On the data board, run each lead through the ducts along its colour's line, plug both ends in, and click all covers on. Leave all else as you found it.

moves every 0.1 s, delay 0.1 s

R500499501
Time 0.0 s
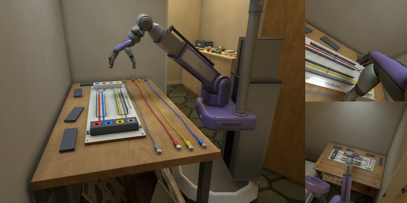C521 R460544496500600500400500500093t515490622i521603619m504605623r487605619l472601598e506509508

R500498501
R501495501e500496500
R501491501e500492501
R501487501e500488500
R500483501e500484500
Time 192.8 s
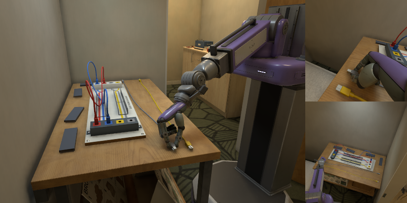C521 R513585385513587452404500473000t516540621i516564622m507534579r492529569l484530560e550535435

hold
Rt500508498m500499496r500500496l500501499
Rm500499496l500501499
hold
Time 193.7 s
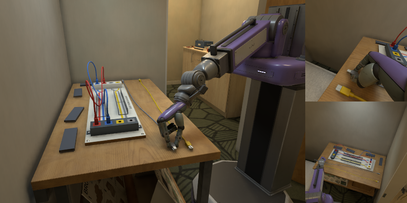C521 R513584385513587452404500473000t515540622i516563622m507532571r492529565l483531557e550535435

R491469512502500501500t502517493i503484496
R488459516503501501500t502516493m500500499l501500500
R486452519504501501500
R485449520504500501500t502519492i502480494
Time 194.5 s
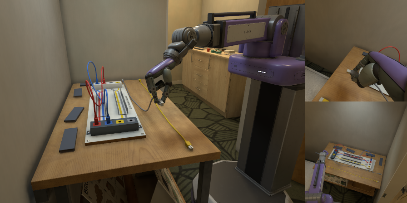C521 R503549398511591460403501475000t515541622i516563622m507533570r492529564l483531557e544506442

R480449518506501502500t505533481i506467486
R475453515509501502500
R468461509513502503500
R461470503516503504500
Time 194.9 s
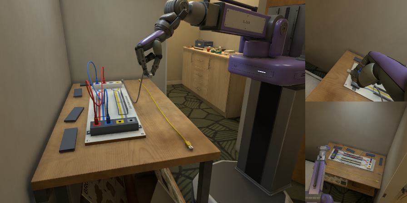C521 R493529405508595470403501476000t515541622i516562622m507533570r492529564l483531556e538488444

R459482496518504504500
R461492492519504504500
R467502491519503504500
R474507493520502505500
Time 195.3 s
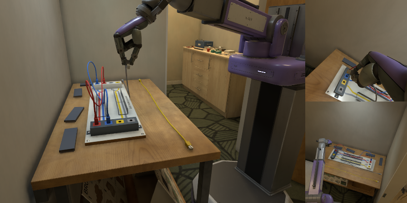C521 R477523404502600495402501482000t515541622i516562622m507533570r492529564l483531556e524478432

R484512496519501505500
R493515498519500505500t507533481
R502520501519499505500t506530483i505470488
R508523503520498504500t505522489i503478493m500499499
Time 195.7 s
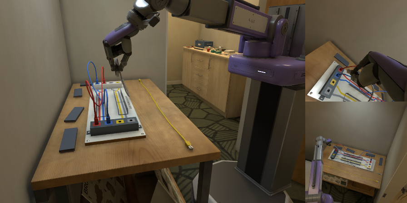C521 R470529403496597523401500483000t515541622i516562622m507533570r492529564l483531556e519481417

R512525505519497504500t503516493i502485496r500500498l500500499
R514526506519497504500m500500499l501500500
R515527506519497504500
R514527506519497504500t502518492i502483495l501500501
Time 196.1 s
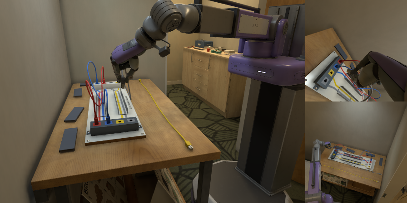C521 R475539406489587548402499479000t516541622i516563622m507532570r492529563l483531556e525493409

R511529505519498503500t503521490i503479494
R508533505520499503500t503524488i504475492
R504538505520499504500t504527486i505472490
R502540505519500504500t504530483i505470488
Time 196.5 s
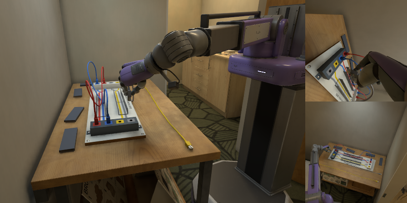C521 R479552409483569570403500476000t516541622i517563622m507533570r493529563l483531556e530509402

R500538505516501504500t505533480i505466485
R500532504514501503500t504530483i505470488r499500499
R500523503510500502500t505533480i507467486
R500513502506500501500i506467486
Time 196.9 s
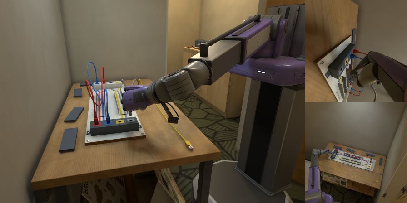C521 R479566410481551584403501477000t516541622i516562622m507533570r492529563l483531556e531530396

R500505502
Rt503526486i505474491l500500501
Rt502518492i503483495l500501500
Rt501516493i502485496
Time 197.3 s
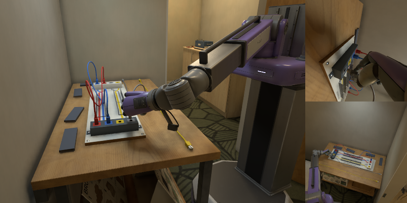C521 R479569411480548586403501477000t516541622i516563622m507533570r492529563l483531556e531535394

Rl501500501
hold
hold
hold
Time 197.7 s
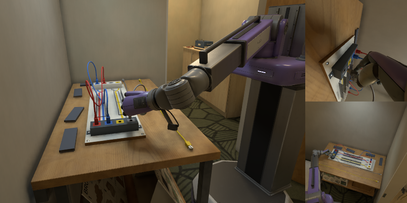C521 R479568411480548586403501477000t516541622i516563622m507533570r492529563l483531556e531535394

hold
hold
hold
hold
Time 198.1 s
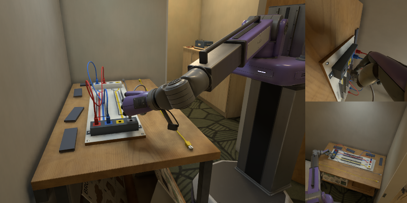C521 R479568411480548586403501477000t516541622i516563622m507533570r492528563l483531556e531535394

hold
hold
hold
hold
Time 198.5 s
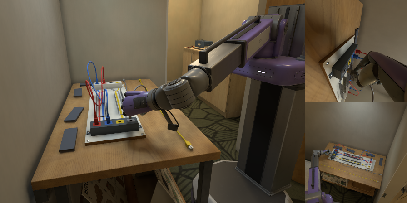C521 R479568411480548586403501477000t516541622i516563622m507533570r492528563l483531556e531535394

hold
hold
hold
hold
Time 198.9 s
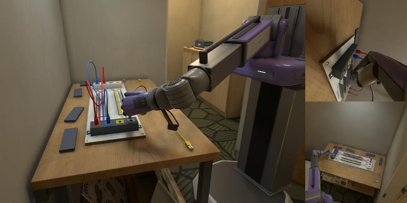C521 R479568411480548586403501477000t516541622i516563622m507533570r492528563l483531556e531535394

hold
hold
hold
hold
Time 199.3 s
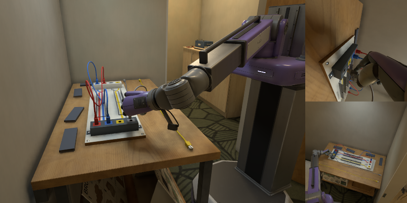C521 R479568411480548586403501477000t516541622i516563622m507533570r492528563l483531556e531535394

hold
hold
R501501502503499499500t500516493
R502502502505498498500
R502502501505498498500
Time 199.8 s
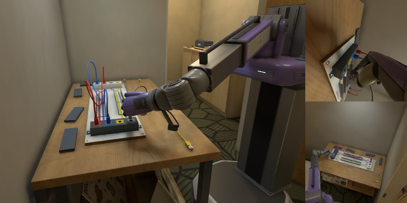C521 R479569411480546587403502476000t516541622i516563622m507533570r492528563l483531556e531535394

R502502501504499499500
R501502502502500499500
R500503502
R500504502
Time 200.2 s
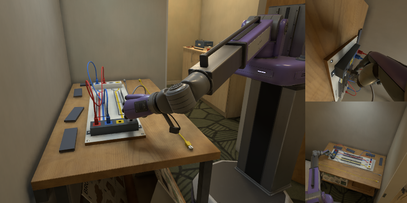C521 R479570411480542588403505475000t515541622i516563622m507533570r492528563l483531556e532537394

R501504501
R501502501
hold
Rt501519491i503480494
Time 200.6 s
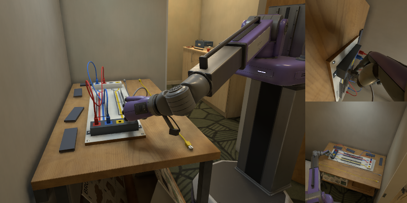C521 R479571411480542588403505475000t515541622i515564622m507533570r492528563l483531556e532539394

Rt502522489i504476492
Rt503525487i505473490
Rt503528485i505470489
Rt504531482i506467486
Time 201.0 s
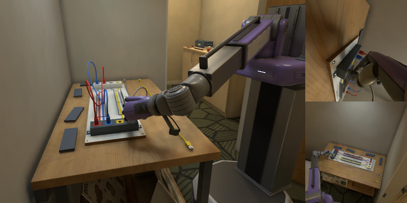C521 R479571411480542588403505475000t515541622i516563622m507533570r492528563l483531556e532539394

Rt504532481i506466485
Ri506465485
R500500501499500500500t503529484i505469488
R501499501497500499500t503527485i505471489
